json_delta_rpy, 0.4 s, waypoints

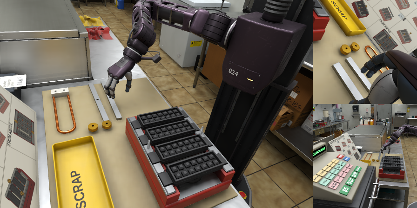R 424 -271 73, 6 1 -100, 100 -2 6, 51, tips 12 7 104, 20 71 105, 5 71 105, -8 34 55, -18 33 48. Base. Camera 797 207 484, -62 -51 -60, -70 71 11

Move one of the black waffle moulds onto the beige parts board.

{"arm": {"position": {"x": -0.8, "y": 86.5, "z": 33.6}, "rotation": {"roll": -0.3, "pitch": -2.4, "yaw": 32.0}, "grip": 0.64, "thumb": {"thumb_x": 0.0, "thumb_y": -0.1, "thumb_z": 0.0}, "index": {"index_x": 0.0, "index_y": 0.4, "index_z": 0.0}, "middle": {"middle_x": 0.0, "middle_y": 0.3, "middle_z": -0.1}, "ring": {"ring_x": 0.0, "ring_y": 0.0, "ring_z": 0.1}, "little": {"little_x": 0.0, "little_y": 0.0, "little_z": 2.0}}, "base": {"forward": 0.1, "left": 0.0, "turn_left": 0.0}}
